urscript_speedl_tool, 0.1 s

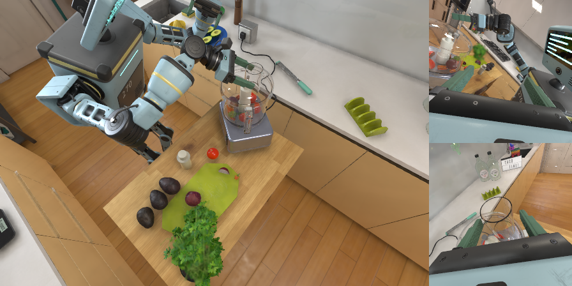R 96 491 553, 88 47 -6, -7 1 -100, 80. L -76 474 889, -23 10 -97, -90 -40 17, 110. Base. Camera 1773, -5 86 51, 100 5 0

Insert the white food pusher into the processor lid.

speedl(in_tool([-0.089, 0.045, -0.154, 0.07, 0.01, -0.04]), a=5) # right
rq_move(107) # right
speedl(in_tool([0.000, 0.000, 0.000, 0.00, 0.00, 0.00]), a=5) # left
rq_move(0) # left
set_base([0.000, 0.000, 0.00])
